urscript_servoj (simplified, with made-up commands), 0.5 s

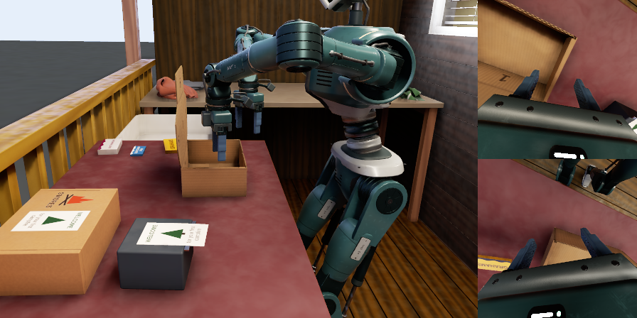R joints 102 43 -108 132 89 -76 57, 320 -134 131, 0 1 -100, -50 86 1, 87. L joints 105 36 -114 105 99 -72 72, 441 137 134, 0 -2 -100, -11 99 -1, 69. Torso joints 448. Base. Camera 523 1174 476, -12 -94 -33, -99 13 1
right: servoj([1.7750, 0.7519, -1.8925, 2.2982, 1.5604, -1.3257, 0.9962])
right: rq_move(53)
left: servoj([1.8377, 0.6222, -1.9845, 1.8400, 1.7260, -1.2576, 1.2582])
left: rq_move(95)
set_torso([0.448])
set_base([0.000, 0.000, 0.0000])

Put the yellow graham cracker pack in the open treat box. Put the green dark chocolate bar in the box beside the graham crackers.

right: servoj([1.7736, 0.7525, -1.8936, 2.2950, 1.5600, -1.3245, 0.9929])
left: servoj([1.8362, 0.6199, -1.9846, 1.8355, 1.7264, -1.2577, 1.2562])
set_base([0.012, -0.012, 0.0725])
